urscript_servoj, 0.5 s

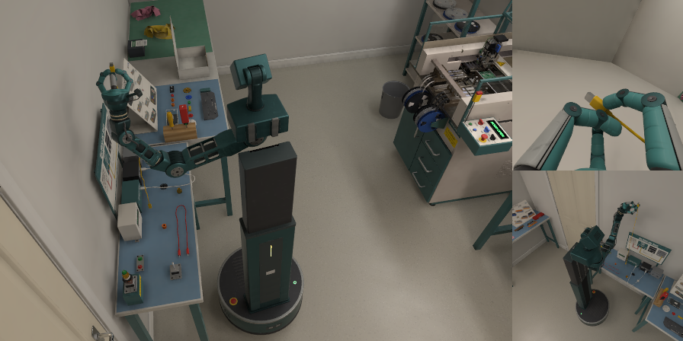R joints -91 71 80 -151 -39 -118, 225 466 1744, 84 -9 53, 53 5 -84, 23, tips 0 24 112, 15 9 135, -16 9 136. Torso joints 793. Base. Camera -1117 346 2606, 63 -19 -75, -30 -95 -1
servoj([-1.5959, 1.2387, 1.4026, -2.6416, -0.6766, -2.0553])
rq_move(215)
set_thumb([0.000, 0.024, 0.112])
set_index([0.015, 0.009, 0.135])
set_middle([-0.016, 0.009, 0.136])
set_torso([0.793])
set_base([0.000, 0.000, 0.0000])

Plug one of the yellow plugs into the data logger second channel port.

servoj([-1.6083, 1.2224, 1.4045, -2.6860, -0.7090, -2.0960])
rq_move(221)
set_index([-0.015, -0.005, 0.099])
set_middle([0.016, -0.006, 0.098])
set_base([0.000, 0.000, 0.0003])
